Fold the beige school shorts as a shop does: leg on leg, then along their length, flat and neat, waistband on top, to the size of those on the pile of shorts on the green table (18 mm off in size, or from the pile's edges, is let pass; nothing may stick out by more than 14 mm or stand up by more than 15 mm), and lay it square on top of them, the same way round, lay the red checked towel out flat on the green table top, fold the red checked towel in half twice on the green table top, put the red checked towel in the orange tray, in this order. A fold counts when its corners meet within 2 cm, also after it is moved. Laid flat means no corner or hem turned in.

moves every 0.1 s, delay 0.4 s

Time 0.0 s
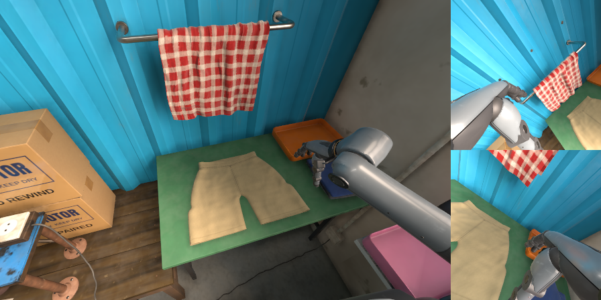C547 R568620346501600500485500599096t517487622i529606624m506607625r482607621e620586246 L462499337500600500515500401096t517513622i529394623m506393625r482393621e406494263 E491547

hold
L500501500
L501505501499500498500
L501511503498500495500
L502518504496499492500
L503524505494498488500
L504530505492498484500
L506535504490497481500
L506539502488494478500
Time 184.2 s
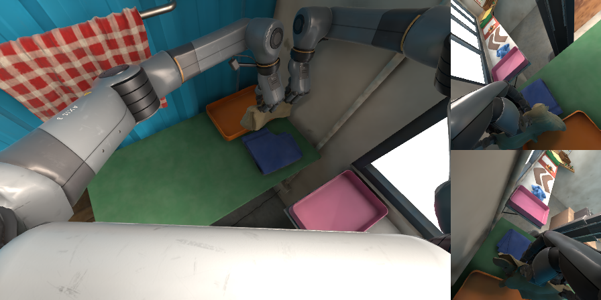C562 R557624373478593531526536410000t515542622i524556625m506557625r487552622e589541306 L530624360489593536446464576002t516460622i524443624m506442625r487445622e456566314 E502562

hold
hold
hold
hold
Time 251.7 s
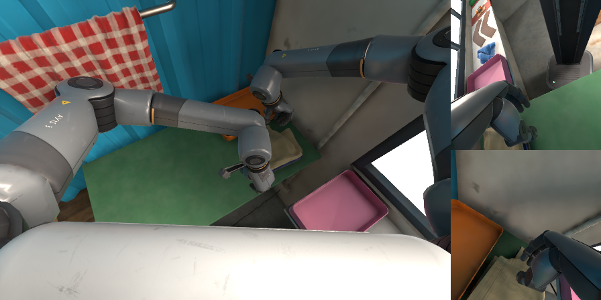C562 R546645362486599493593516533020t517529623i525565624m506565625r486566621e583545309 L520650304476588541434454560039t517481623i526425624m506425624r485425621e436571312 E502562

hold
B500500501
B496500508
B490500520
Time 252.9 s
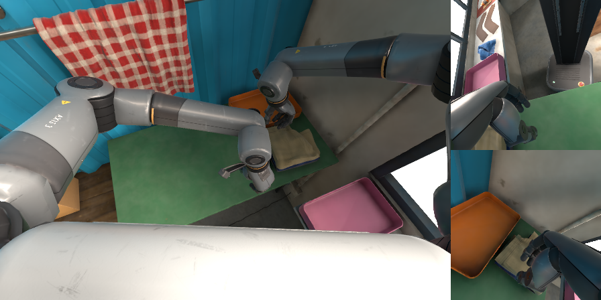C562 R544643358475597492592526530020t517529623i525565624m506565625r486566621e593543305 L520650304476588541434454560039t517481623i526425624m506425624r485425621e439571316 E502562

B467498560
B472498553
R502500500 B477499543
B484499529
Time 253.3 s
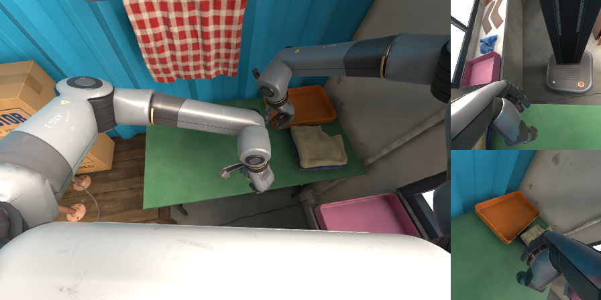C562 R544642358475597492592526530020t517529623i525565624m506565625r486566621e592543306 L520650304476588541434454560039t517481623i526425624m506425624r485425621e438571316 E502562

R503501501 B491499515
L502501501
hold
hold
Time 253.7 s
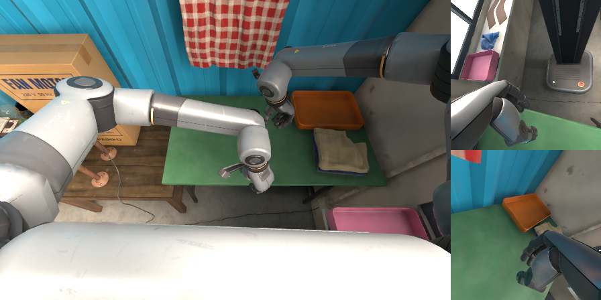C562 R544642359476597492592526530020t517529623i525565624m506565625r486566621e591543307 L520650304476588541434454560039t517481623i526425624m506425624r485425621e437571315 E502562

hold
hold
B500500500 E499499
E489484
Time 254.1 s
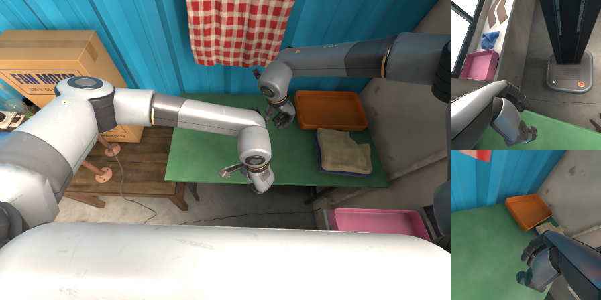C562 R544643358475597492592526530020t517529623i525565624m506565625r486566621e590543306 L520650304476588541434454560039t517481623i526425624m506425624r485425621e435571312 E502562

E470458
E453433
E448425
E459441
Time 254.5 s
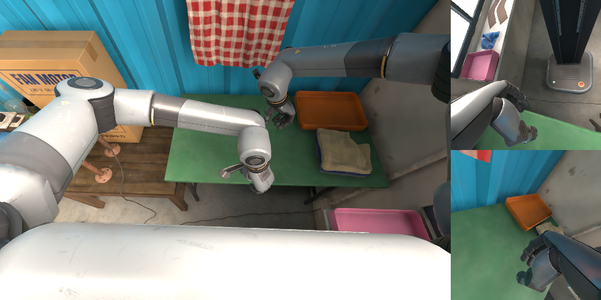C562 R544642358475597492592526530020t517529623i525565624m506565625r486566621e590543306 L520650304476588541434454560039t517481623i526425624m506425624r485425621e436571312 E502562

hold
hold
hold
hold
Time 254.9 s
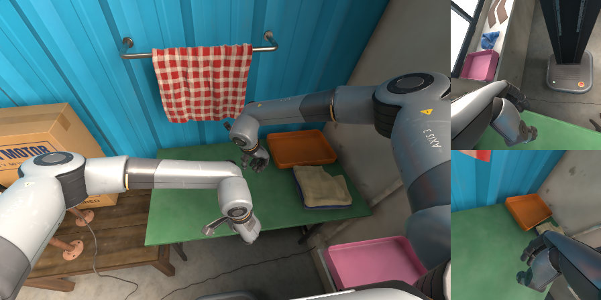C547 R521647360477597487585526546020t517529623i525565624m506565625r486566621e575548317 L506655302469588536424454547039t517481623i526425624m506425624r485425621e422576295 E491547

hold
hold
R501500500t500499500i500501500m500501500r500501500
R506499499500503500500t500495500i500505500m500505500r500505500
R512499498501507500500
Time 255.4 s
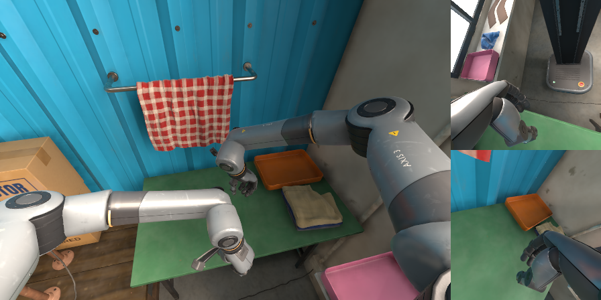C542 R513649360478597486582526551020t517529623i525565624m506565625r486566621e570550320 L502657301467588534422454542039t517481623i526425624m506425624r485425621e419577289 E488542

R515499498501509501500
R517499498501509501500
R518498497500509501500
R519498497500511500500
R519499497501512500500
